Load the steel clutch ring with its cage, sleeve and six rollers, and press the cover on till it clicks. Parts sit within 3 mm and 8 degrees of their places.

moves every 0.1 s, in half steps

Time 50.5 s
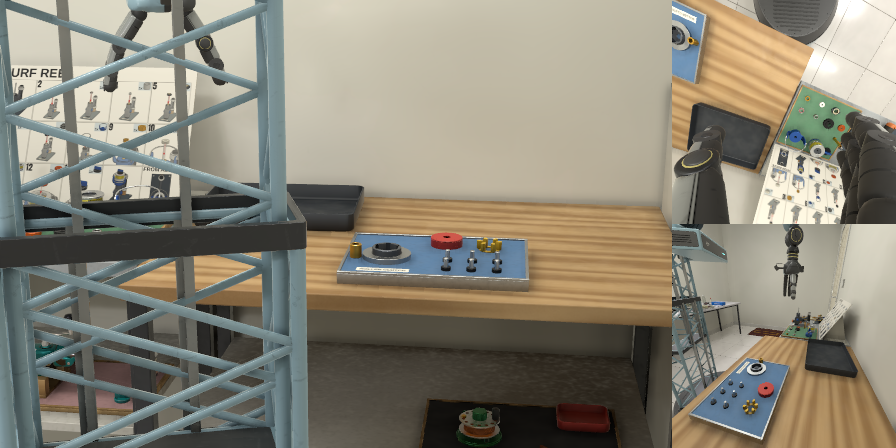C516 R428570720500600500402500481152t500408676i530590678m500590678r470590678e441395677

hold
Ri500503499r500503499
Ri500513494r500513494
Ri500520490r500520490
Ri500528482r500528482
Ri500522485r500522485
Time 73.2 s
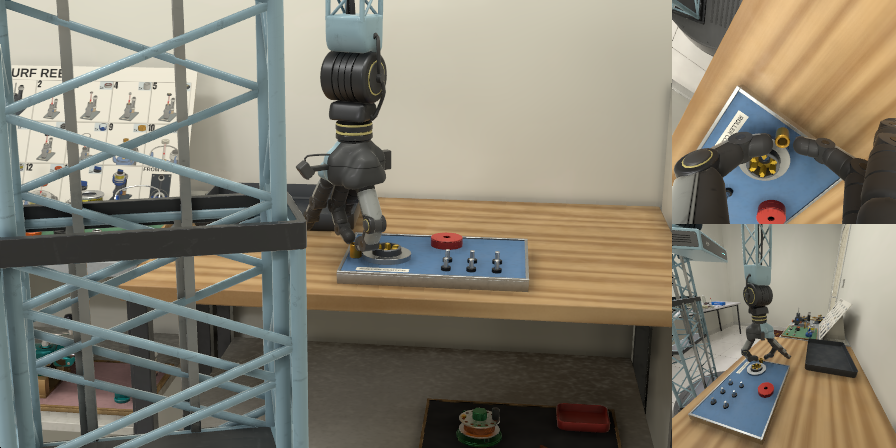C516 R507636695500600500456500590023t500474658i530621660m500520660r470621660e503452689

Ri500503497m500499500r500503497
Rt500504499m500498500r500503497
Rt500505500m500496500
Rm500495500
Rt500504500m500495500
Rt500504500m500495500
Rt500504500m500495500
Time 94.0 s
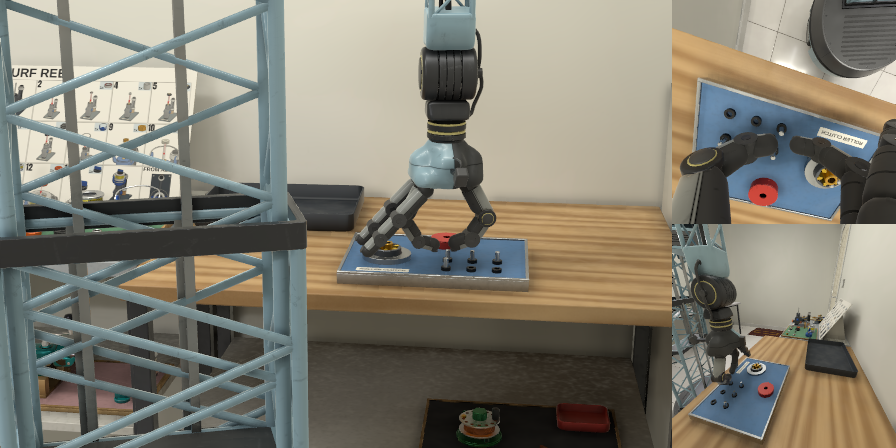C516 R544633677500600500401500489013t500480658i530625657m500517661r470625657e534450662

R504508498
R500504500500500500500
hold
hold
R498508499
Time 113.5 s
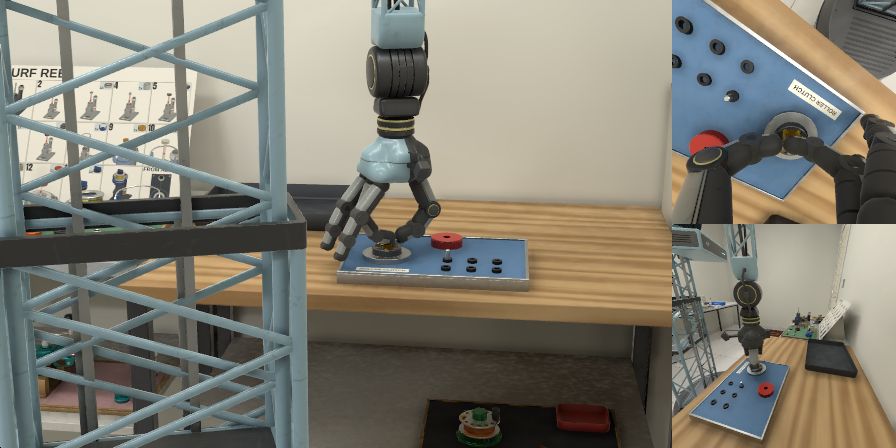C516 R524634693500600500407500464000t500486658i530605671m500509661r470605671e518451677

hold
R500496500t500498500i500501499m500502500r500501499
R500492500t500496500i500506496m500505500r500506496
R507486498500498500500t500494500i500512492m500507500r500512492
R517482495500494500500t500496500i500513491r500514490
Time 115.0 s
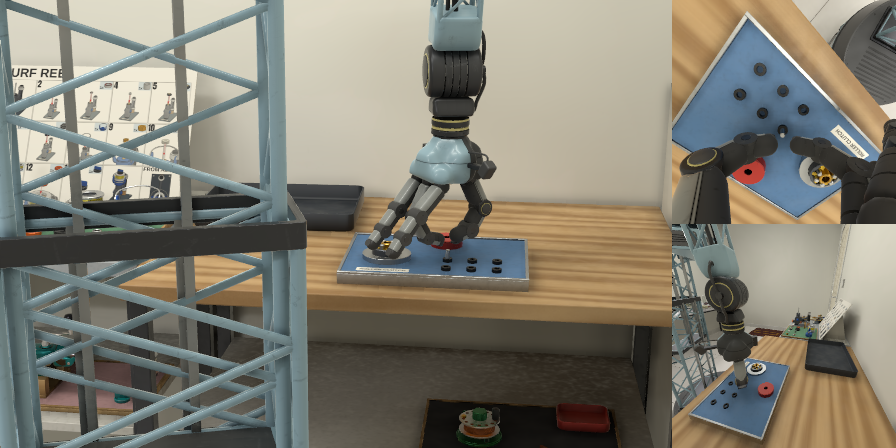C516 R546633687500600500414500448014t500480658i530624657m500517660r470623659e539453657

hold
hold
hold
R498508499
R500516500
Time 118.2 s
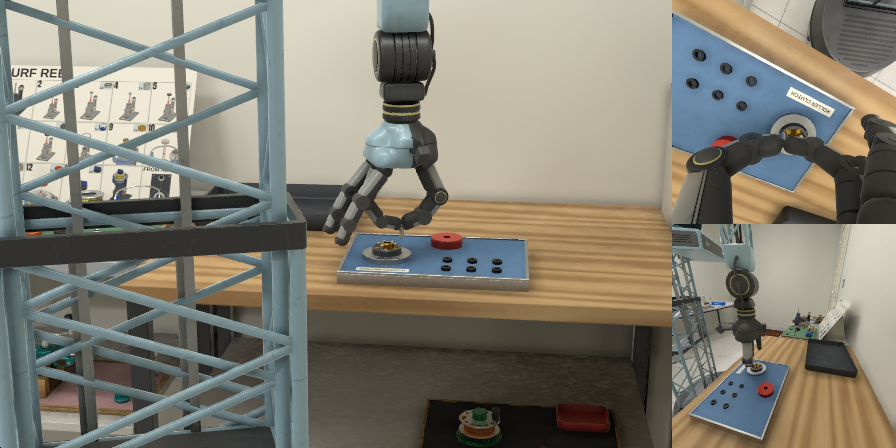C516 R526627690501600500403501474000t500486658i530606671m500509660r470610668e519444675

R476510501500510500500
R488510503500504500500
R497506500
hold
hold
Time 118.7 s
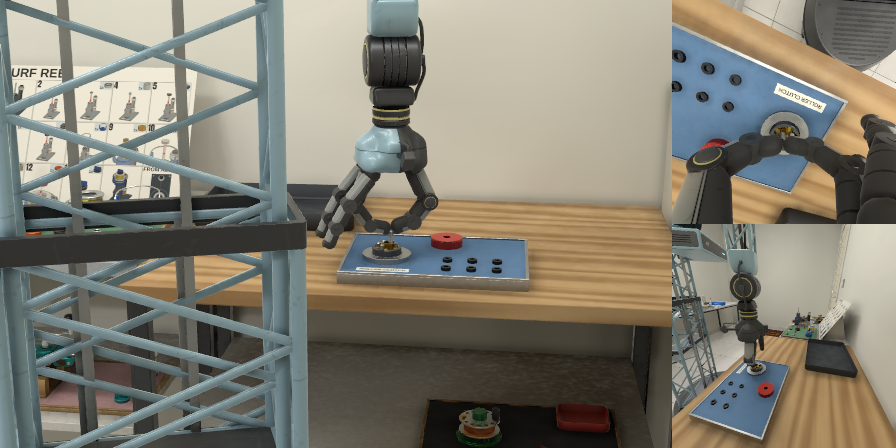C516 R522629690500600500402500481000t500486658i530606671m500509660r470605671e516446678

hold
hold
R501502498
R501506498
R500508500
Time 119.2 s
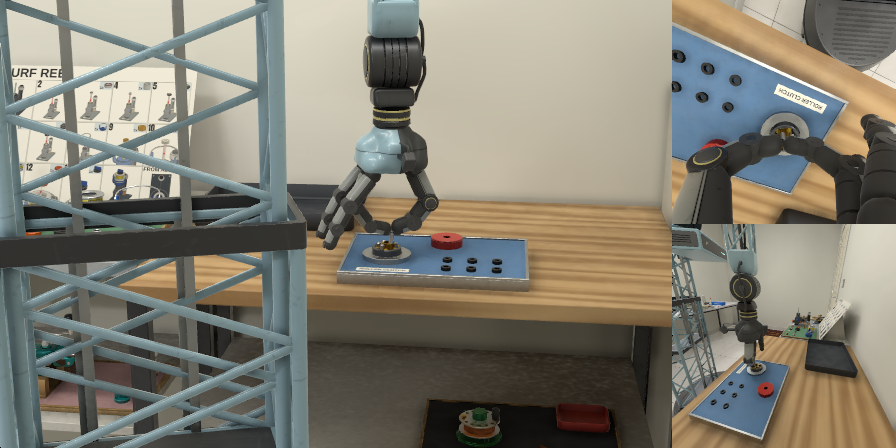C516 R522630690500600500402500480000t500486658i530606671m500509660r470605671e516447678

R498510499
R498512499
R500512500
R502510501
R500510500
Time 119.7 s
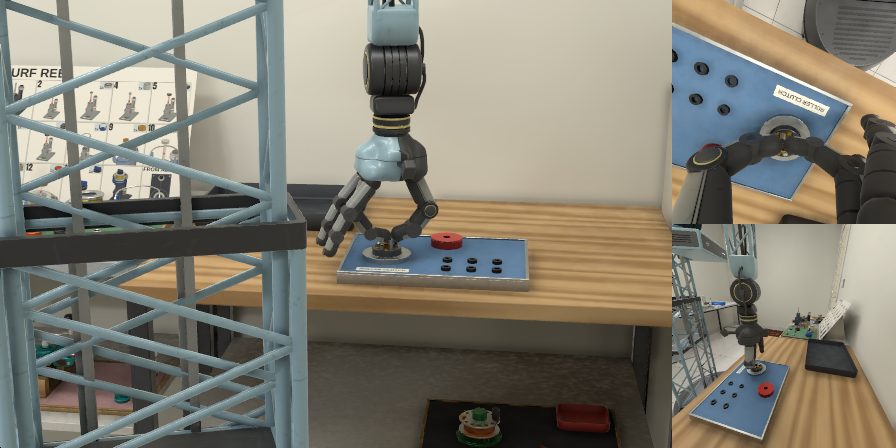C516 R522633690500600500402500480000t500486658i530606671m500509660r470605671e516449679

hold
hold
hold
R500500500
Rt500502499m500497499
Rt500501500m500499500
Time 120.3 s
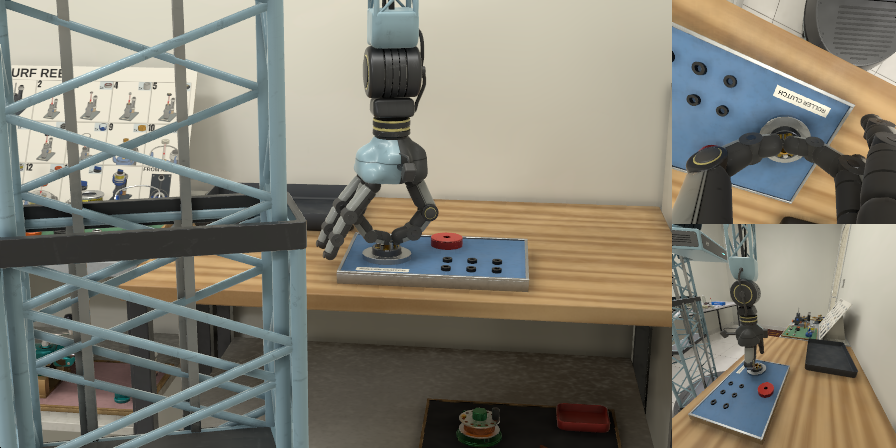C516 R522634690500600500402500480000t500486658i530606671m500509660r470605671e516450679

R500502500t500499500m500501500
hold
Rt500498500m500502500
R500496500t500496500i500508495m500505500r500508495
R500490500500502500500t500493500i500513491m500508500r500513491
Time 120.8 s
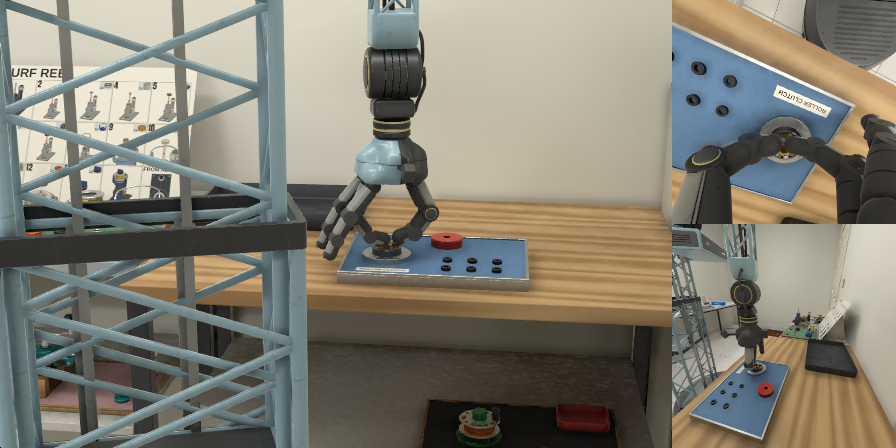C516 R522634690500600500402500480003t500485658i530606671m500511660r470605671e516450679

R506484505500504500500t500490500i500515490m500511500r500514490
R516482513500508500500t500489500i500511491m500512500r500512491
R534486528500514500500t500488500i500507494m500512500r500508494
R550492540500520500500t500488500i500504496m500512500r500505496
R563498553500524500500t500487504m500512502
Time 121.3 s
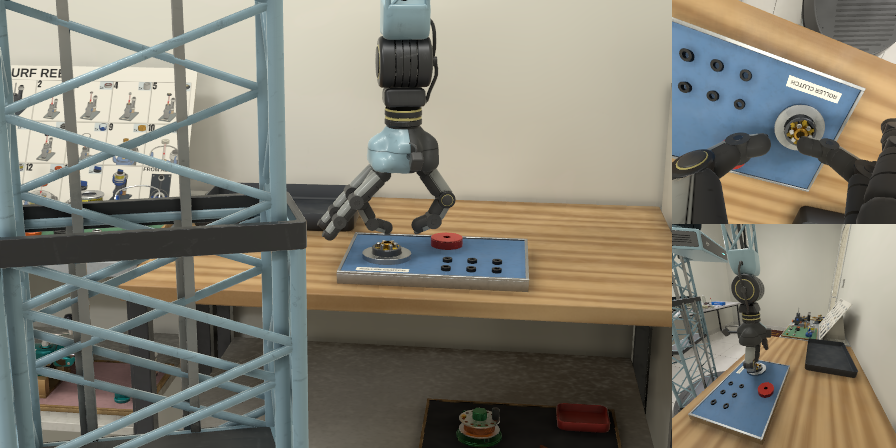C516 R529630695500600500400500491034t500470658i530623658m500528660r470624658e522448674

R569500558500526500500t500491504i500502499m500509503
R569504555500526500500t500495502
R562508550501524498500
R544512538501518498500
R527514524501512498500
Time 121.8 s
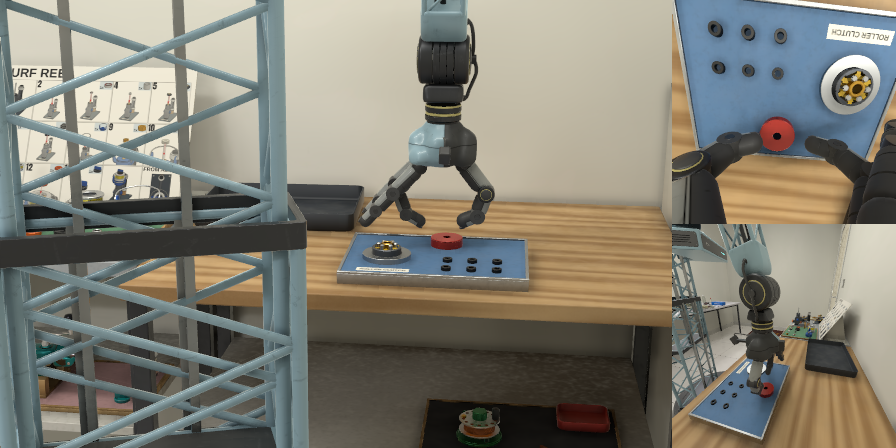C516 R545632709500600500401500512051t500462660i530625657m500536663r470624657e531456667

R512512510
R503508503503502500500
R498504499
R498500499500500500500
hold
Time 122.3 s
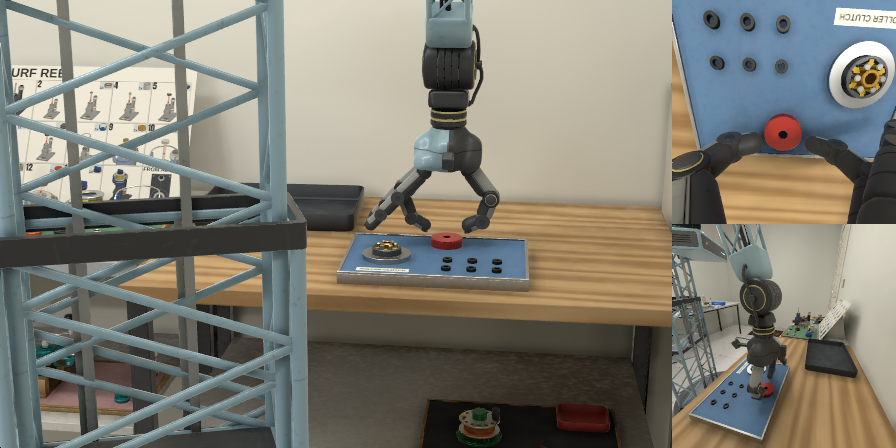C516 R547633710500600500401500515051t500462660i530625657m500536663r470624657e532459667

hold
R500508500
R501514498
R500518500
R502514501
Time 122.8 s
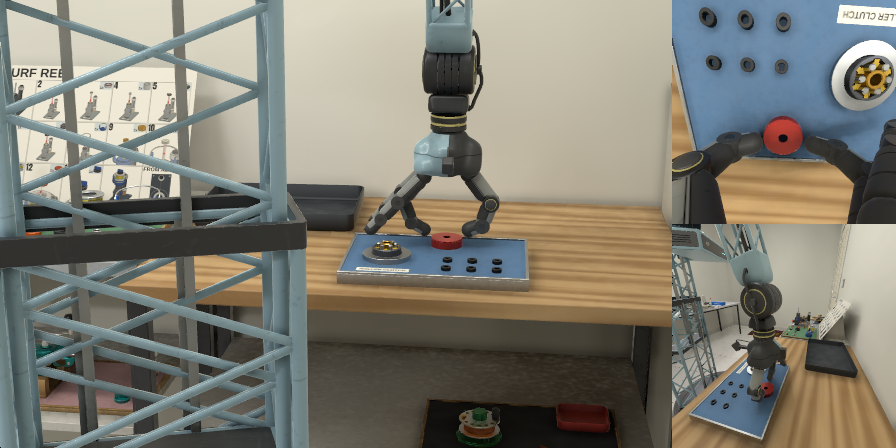C516 R547636710500600500401500515051t500462660i530625657m500536663r470624657e532461667

R500510500
R500506500
R498504499
hold
hold
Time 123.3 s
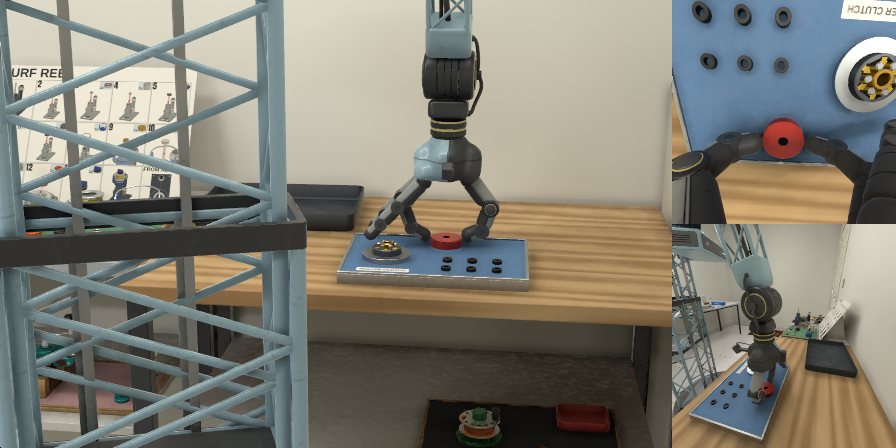C516 R547638710500600500401500515051t500462660i530625657m500536663r470624657e532463667

hold
hold
Rt500504497m500497497
Rt500506497m500495497
Rt500505498
Rt500501500m500498500
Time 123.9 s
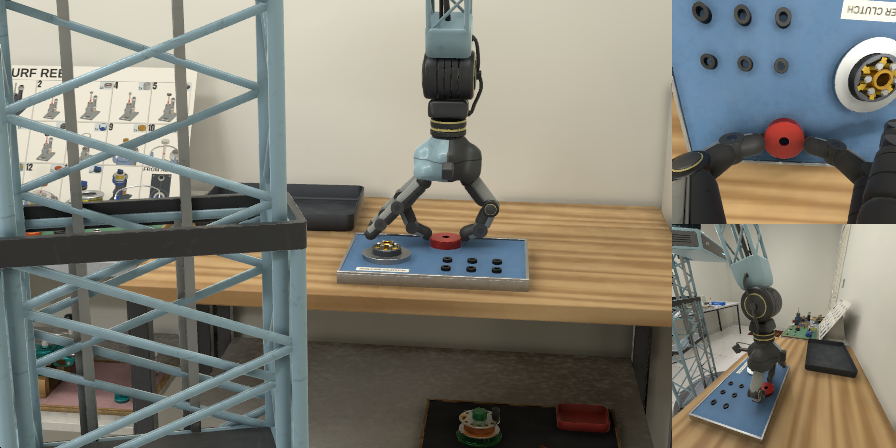C516 R547638710500600500401500515045t500465658i530625657m500534661r470624657e532463667

R500500500i500498502m500496499r500497503
Ri500496503r500495504
Rt500501500i500496504r500495504
Rt500503498m500496498
R500496500t500504498i500495504r500496503
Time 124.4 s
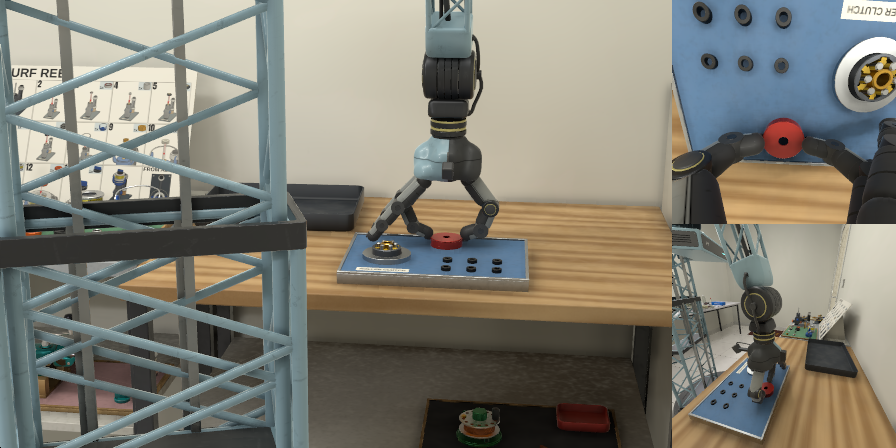C516 R547637710500600500401500515045t500464659i530621660m500532660r470619662e532463667

R500490500i500497502
R497476497i500498502m500495498
R491462495i500497502m500494498r500497502
R476456486t500504498i500496503r500497502
R451462468t500505498i500497502m500493497r500496503
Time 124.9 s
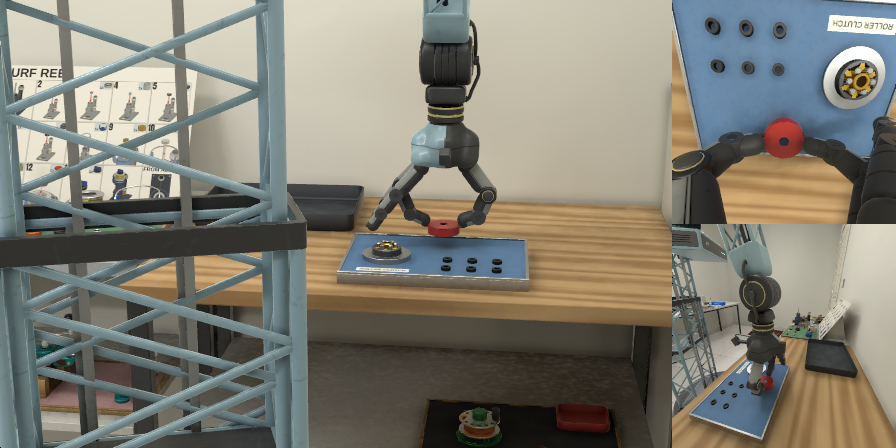C516 R545631709500600500401500515045t500465658i530615665m500533660r470615665e531455667

R431474455i500496502m500492497r500496503
R421488452t500506498i500496503m500491497r500496503
R425498453i500495503m500490497r500496502
R433500456t500507497i500496503m500489496r500496502
R446504465i500496503r500497502
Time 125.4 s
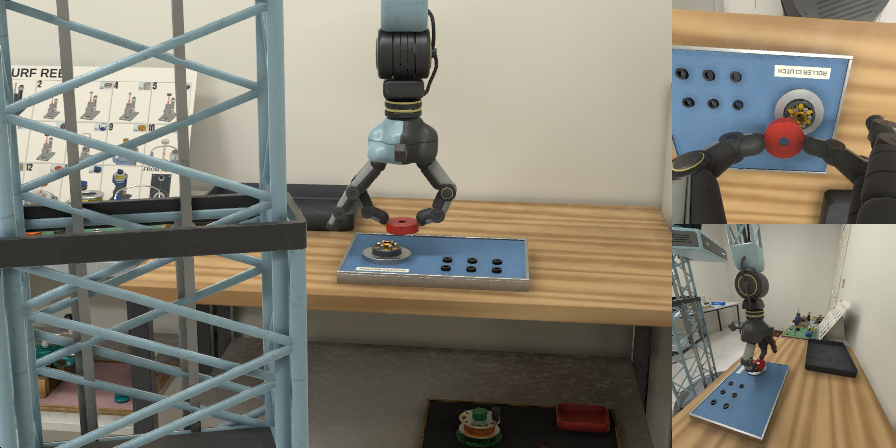C516 R526628697500600501401500515044t500465658i530610668m500533660r470608669e518445676

R465508477t500508497i500496502m500488495r500497502
R482512488
R495512496t500509497i500497501m500486495r500496502
R498508499t500509496i500497502m500485494r500496502
R500504500
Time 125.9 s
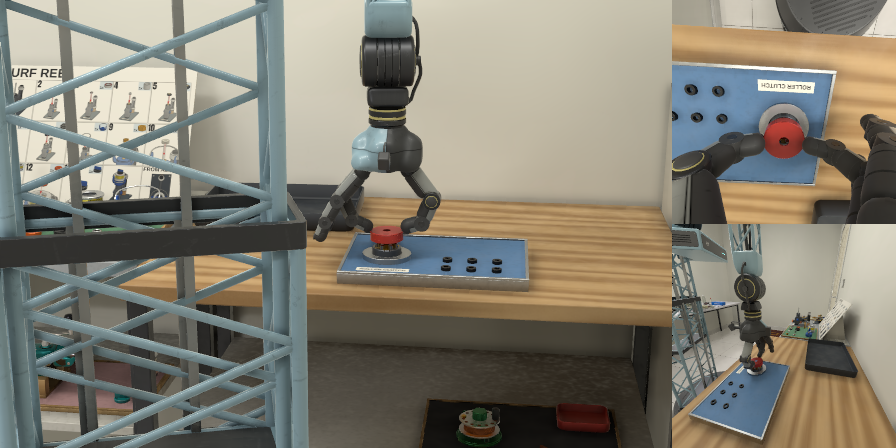C516 R521630694500600500401500515044t500465658i530605671m500533660r470604671e513447680

Rt500510496i500496502m500484494r500497502
Rt500511496i500496502m500483493r500496502
Ri500496502m500482492r500496502
Rt500512495i500496502r500496502
Ri500496502m500481492r500496502
